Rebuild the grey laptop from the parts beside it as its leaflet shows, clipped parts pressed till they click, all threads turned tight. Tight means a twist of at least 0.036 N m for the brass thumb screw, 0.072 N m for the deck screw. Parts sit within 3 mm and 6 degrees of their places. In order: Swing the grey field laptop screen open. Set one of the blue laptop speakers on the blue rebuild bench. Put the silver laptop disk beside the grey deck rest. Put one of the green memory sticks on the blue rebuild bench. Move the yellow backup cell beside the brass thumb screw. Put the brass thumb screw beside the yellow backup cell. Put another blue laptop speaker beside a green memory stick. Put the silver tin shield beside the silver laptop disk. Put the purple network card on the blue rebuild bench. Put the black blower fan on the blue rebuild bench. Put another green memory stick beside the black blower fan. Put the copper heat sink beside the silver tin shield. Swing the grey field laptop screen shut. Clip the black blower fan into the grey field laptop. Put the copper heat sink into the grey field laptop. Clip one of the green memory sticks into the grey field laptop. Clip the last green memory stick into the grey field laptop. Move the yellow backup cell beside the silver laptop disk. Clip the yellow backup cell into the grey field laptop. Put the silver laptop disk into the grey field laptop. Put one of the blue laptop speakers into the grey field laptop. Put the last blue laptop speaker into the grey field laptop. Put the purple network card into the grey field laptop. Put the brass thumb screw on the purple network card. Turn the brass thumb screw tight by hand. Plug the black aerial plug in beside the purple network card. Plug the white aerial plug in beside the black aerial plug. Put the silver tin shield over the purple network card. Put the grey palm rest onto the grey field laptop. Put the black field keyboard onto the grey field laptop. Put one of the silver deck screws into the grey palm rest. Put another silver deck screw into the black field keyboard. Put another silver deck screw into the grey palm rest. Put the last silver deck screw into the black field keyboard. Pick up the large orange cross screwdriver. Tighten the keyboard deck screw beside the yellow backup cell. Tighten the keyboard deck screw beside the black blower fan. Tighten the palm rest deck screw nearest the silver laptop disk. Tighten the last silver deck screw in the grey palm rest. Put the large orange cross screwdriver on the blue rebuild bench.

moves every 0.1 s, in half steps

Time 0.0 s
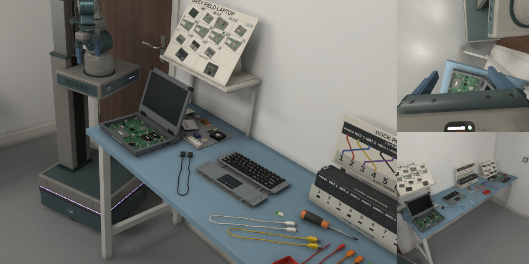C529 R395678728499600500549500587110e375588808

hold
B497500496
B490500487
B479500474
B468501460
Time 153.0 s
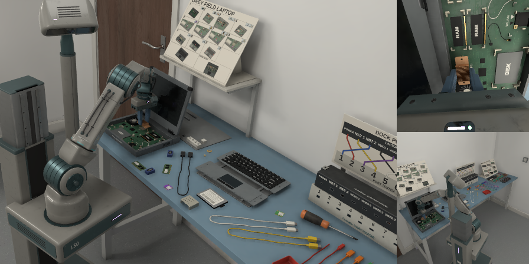C529 R463740702501600499424500435027e450654619

R501502498
R499508497
R499512497
R498514499
R500512500
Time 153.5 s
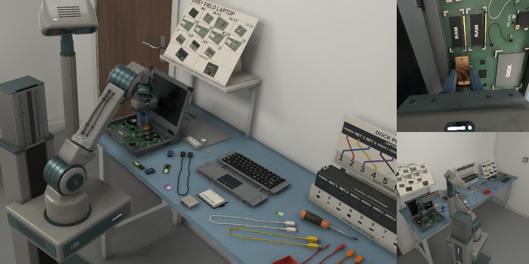C529 R463743701501600499424500436027e450654620

R500510500
R500506500
R500504500
hold
hold
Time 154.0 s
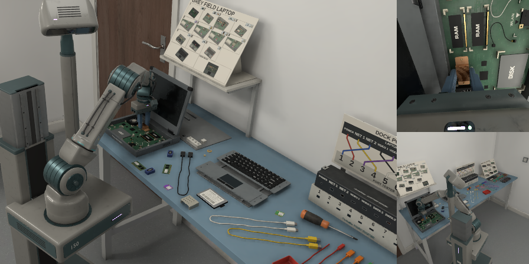C529 R463744701501600499424500435027e451655620

R498500499
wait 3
R500500500500500500508
R500498500500500500510
R500498500500500500505
hold
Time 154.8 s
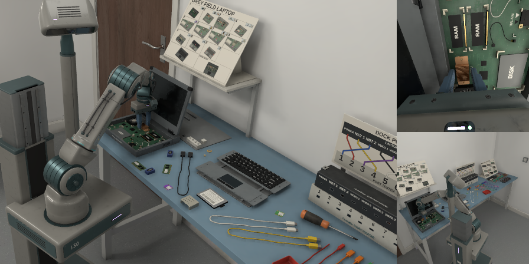C529 R463744701501600499424500435032e451655620

hold
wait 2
R501498498
R501492498
R499482497
R498462495500504500500
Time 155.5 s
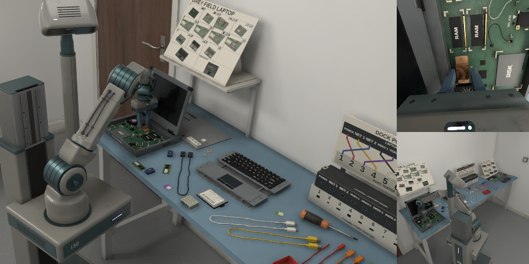C529 R463742701501600499424500436032e450654620

R499444486503510499540
R501442457505526496540
R502454423506546494525
R504474392511566492500
R505488372514578492500
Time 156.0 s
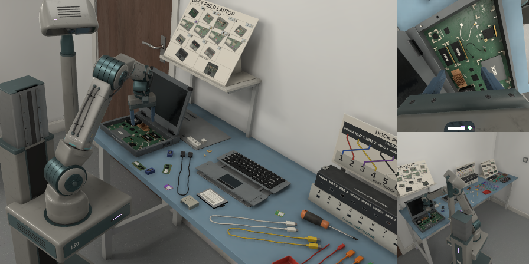C529 R464731682507600505405508471078e441640604

R505494361516584493500
R504494362518586496500
R504494362520584497500
R506496363522582498500
R506496368523580499500
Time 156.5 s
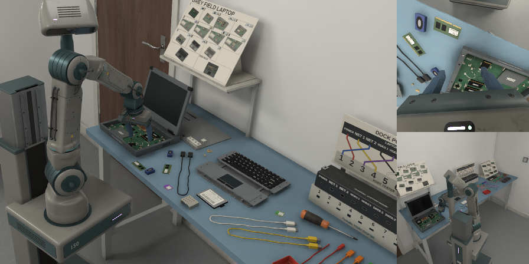C529 R465729646518597515413509548078e414627577

R505494377522574501500
R505496406517556503500
R502498439511536501500
R502500471504516500500
hold
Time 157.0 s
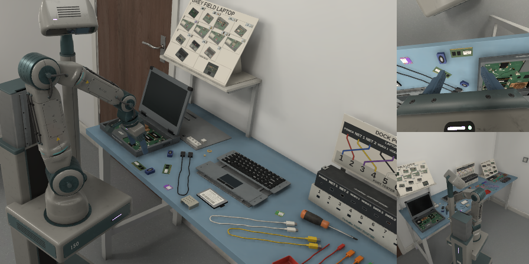C529 R465728627524595519436500577078e395627565

hold
hold
R500500500500500500500
R500510500e505510496
R500526500e505528496
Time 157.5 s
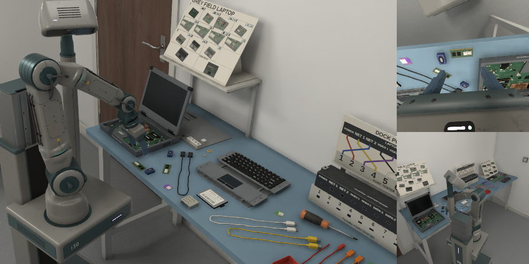C529 R465730628524595519436500577078e396628565

R500540500e503540499
R500546500e502542501
R500542500e500542500
R500526500e497534498
hold
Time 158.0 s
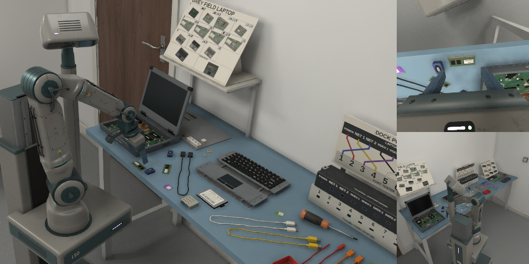C529 R465739628524595519436501577078e396638565

hold
hold
hold
hold
R500508500
R500516500
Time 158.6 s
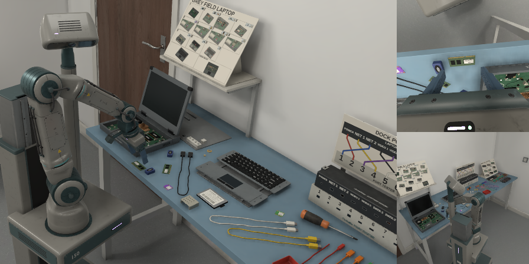C529 R465740628524595519436501577078e396638565

R500526500
R501532498
R503530499
R500524500
R500516500
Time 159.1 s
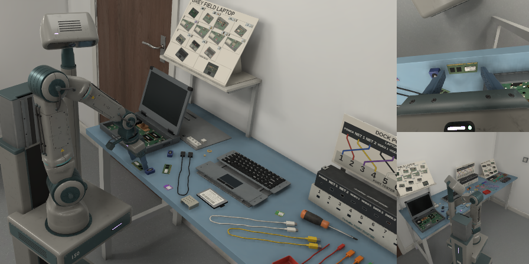C529 R466747628524595519436500577078e401638568

R500510500
hold
R500502500500500500480
hold
hold
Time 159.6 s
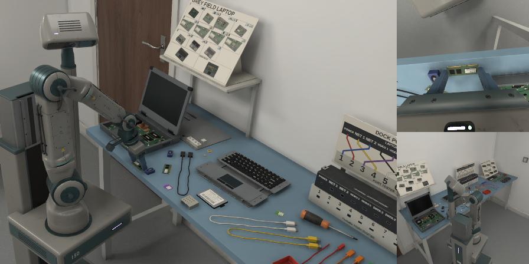C529 R466748628524595519436501577066e402638568

hold
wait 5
R500494500
R500480500
R500454500
R500434504
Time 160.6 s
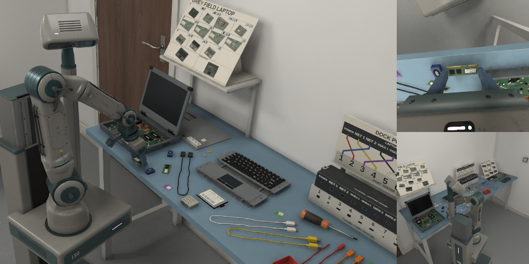C529 R466741628524595519436501577066e398638566

R502432524
R508442551
R517466583
R523484610
R526496625500498500500
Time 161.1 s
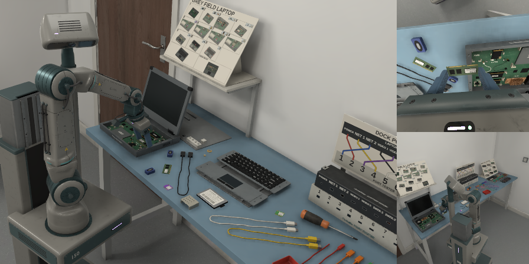C529 R470731648524595518436501577066e405638571

R526498629
R525500631
R526502629
R522508616e572532580
R518518598
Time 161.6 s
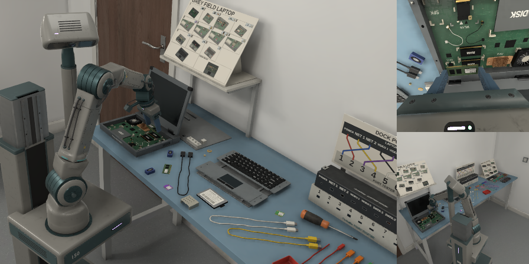C529 R476732680524595518436501577066e431643591

R511532566
R508544534
R505540512
R501528503
R500514500
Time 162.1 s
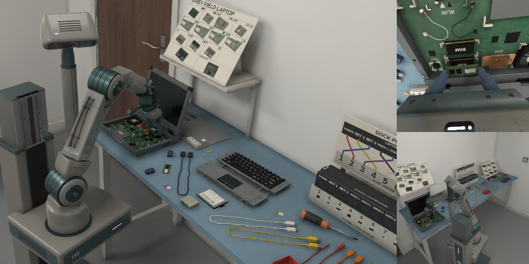C529 R478741687524595519436501576066e438648600

R498504499
hold
hold
R501504498
R499510497
R499516497502498501500
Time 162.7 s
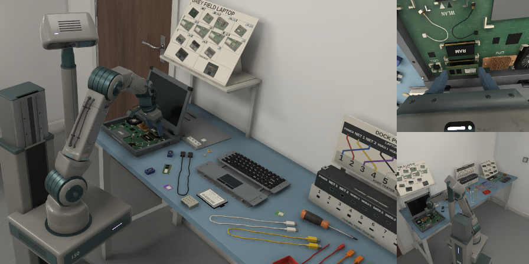C529 R478742687524595519436501577066e438649600

R499516497
R501512498
R500506500
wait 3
R500502500
hold
R499502502
R497502501
hold
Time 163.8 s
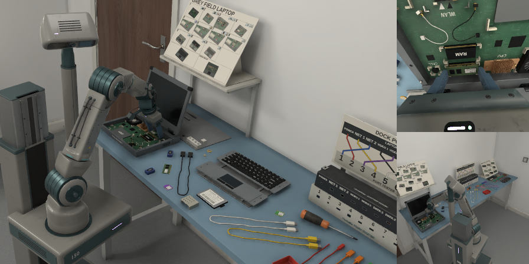C529 R478744687524595520435500576066e438649601

R497502498
hold
R499502497
R501502498
hold
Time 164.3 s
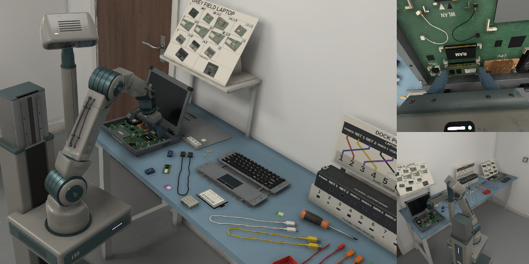C529 R478744687524595520435500576066e438649601

R500502500
hold
R501504498
hold
hold
R501500498
R501496498
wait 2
R500498500
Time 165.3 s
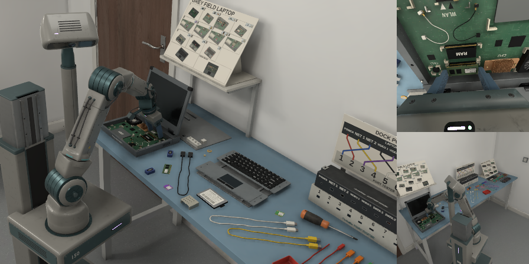C529 R478744687524595520435500576066e438649600

hold
R497498501
hold
hold
R500500500501500498500
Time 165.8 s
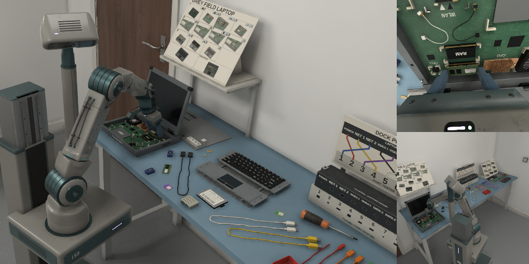C529 R478744687524595520435500576066e438649600

hold
R500502500
R500504500
R500506500
hold
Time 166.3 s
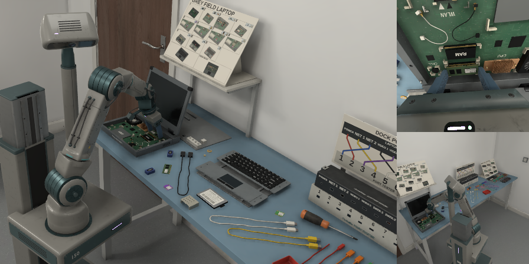C529 R478744687524595520435500576066e438649601

hold
R500506500
R500510500
R502516501
R502518501500500500500
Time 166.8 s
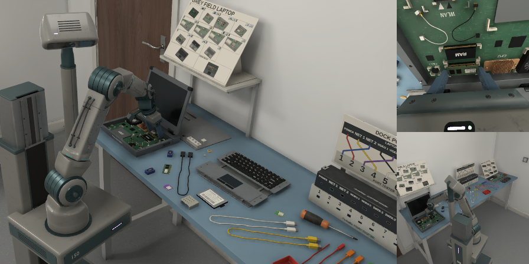C529 R478745687525595521435500576067e438649601

R502518501
hold
R500504500
R498496499
R498494499
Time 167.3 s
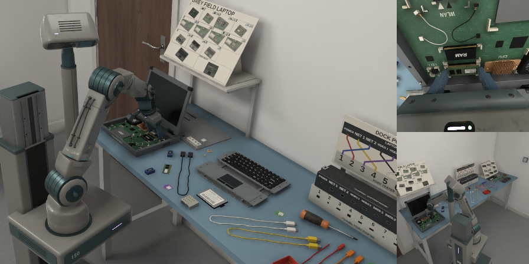C529 R478745687525595520435500576066e438649601

hold
hold
R498496499500500500508
R498498499500500500510
R498498499502500501504
R497500501
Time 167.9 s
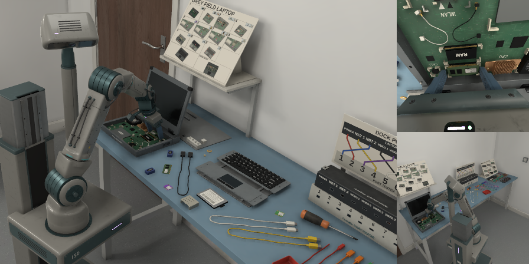C529 R478745687524595521435500576070e438649601

hold
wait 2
R500500500
R500494500
R500484500
R501462498
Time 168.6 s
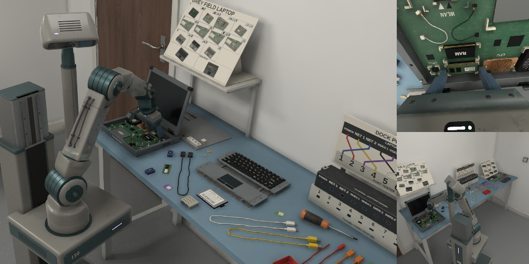C529 R478743687524595521435500576070e438648600

R502444492499502502500
R506440469500510509500
R512450442499520518507
R522468409498530529500
R528488385496538536500
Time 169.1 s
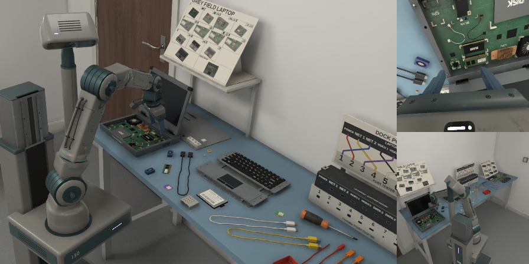C529 R481731672513598517450492586077e434644591

R530498373492544539500
R530502370489544540500
R529502367486544541500
R529502367483544539500
R528504378480542535500
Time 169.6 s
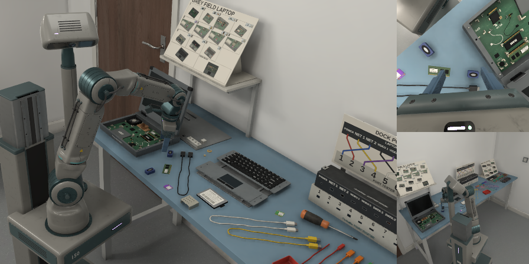C529 R489731638483598507492492599077e435643580

R527512391481536530500
R519528421485526522500
R510540453490516513500
R503538479
R502530492
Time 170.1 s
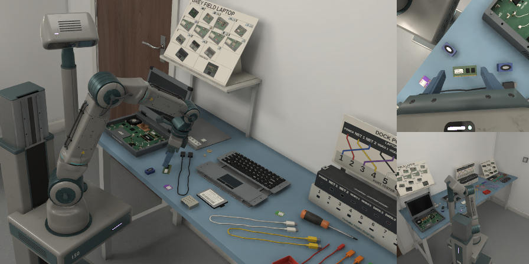C529 R492738623470595502509501600077e442645578

hold
hold
R502500501
hold
hold
hold
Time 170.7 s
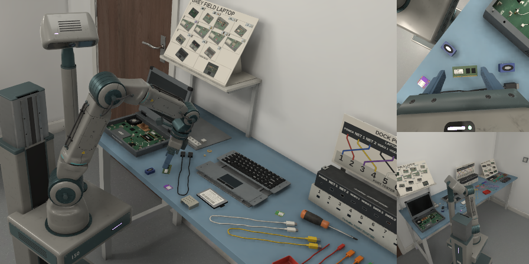C529 R492740623470595502509501600077e443645579

R500506500500502500500
R501516503
R500526504499502502500
R500532504
R501530503500502500500
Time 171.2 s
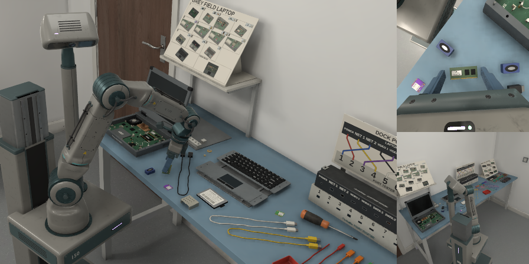C529 R492745624469595502510501599077e446646580

R499524502
R499514502
R500508500
hold
R500502500500500500480
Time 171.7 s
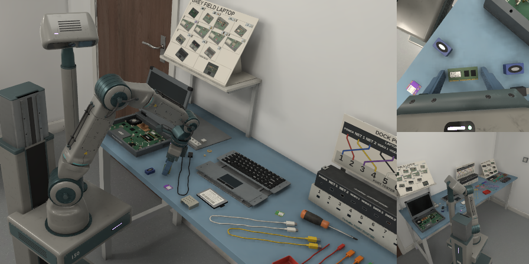C529 R492748624469595502511501599077e447647580

hold
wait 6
R501500498
R500492500
R500480500
R498454499
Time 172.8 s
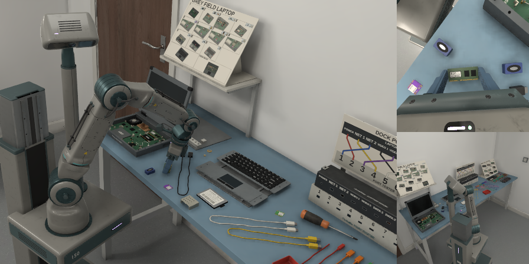C529 R492746624469595502511501599066e447647580

R498434499502498501500
R494430506502484501500
R492440514500468500500
R487462523498446499500
R483482530501428498500
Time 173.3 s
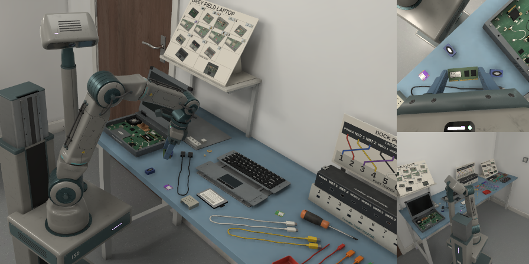C529 R491731627470595496488501599066e442645580

R483496534501418498500
R483500534500414500500
R484500537500414500500
R484500537500414500500
R484500537501414498500
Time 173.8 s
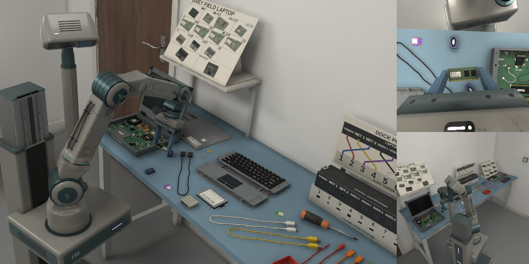C529 R486730636481595476421500562066e445647585

R486500538501414498500
R485500540500414500500
R486500541500414500500
R485500542502414501500
R485500542502414501500
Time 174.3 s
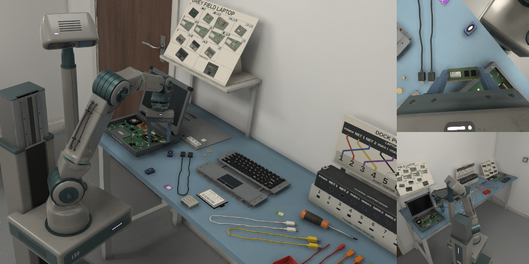C529 R483730647504595470401500486066e444647589

R485500542501412498500
R485500542501412498500
R486500545500414500500
R485500547500414500500
R484500548502414501500
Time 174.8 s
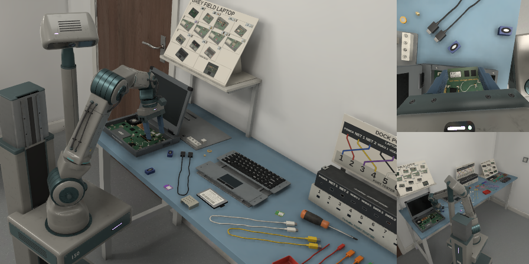C529 R479731659524595482442499419066e442647590

R482498547503414499500
R482500547500414500500
R481500547500414500500
R480500548502412501500
R478500547502414501500
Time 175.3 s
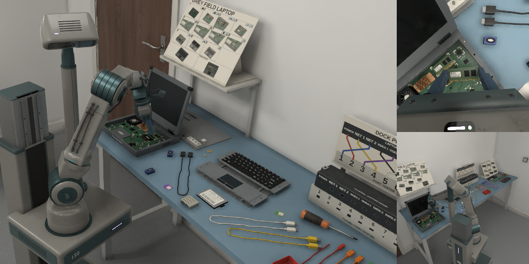C529 R474731672529595505519499402066e443647587

R481506542501422498500
R485518535501436498500
R489534524501458498500
R493544512502478501500
R497540505502490501500
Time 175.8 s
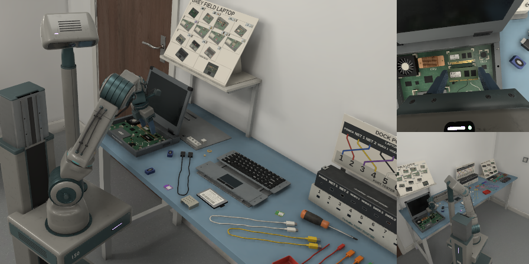C529 R470737681524595519563499423066e450650587

R500528500
R500514500
hold
hold
hold
R501506498
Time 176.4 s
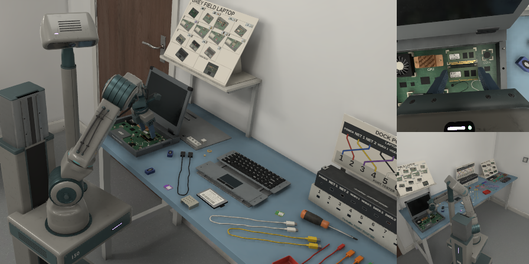C529 R470741681524595519564500424066e452651588

R500510500
R500514500499500502500
R499516502
R502512501
R502506501502500501500
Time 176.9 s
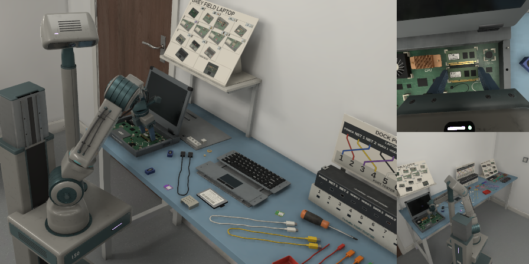C529 R470744681523596519565500424066e453652590

R501502498
hold
hold
R500506500
R500510500
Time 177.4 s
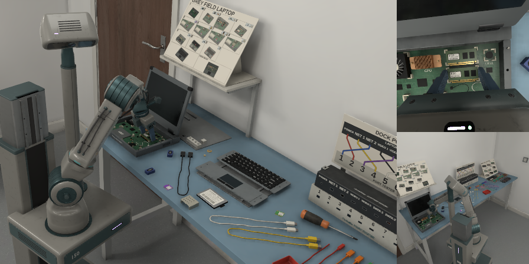C529 R470745681523595520565500424066e453652589

R503514499
R502518501
R502520501
R503516499
R501508498
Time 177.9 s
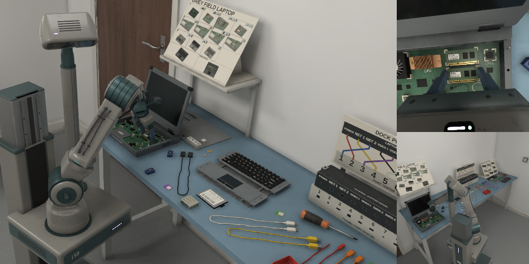C529 R470745681523595520565500424066e453652590

R501500498
R501498498
hold
hold
R501498498500500500508
hold
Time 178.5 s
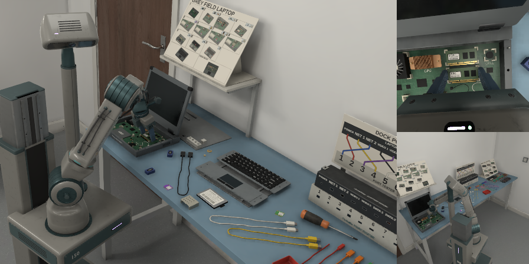C529 R470745681523595520565500424067e453652590

R501500498500500500510
R501500498500500500504
R500494500
R497482501
R497480501
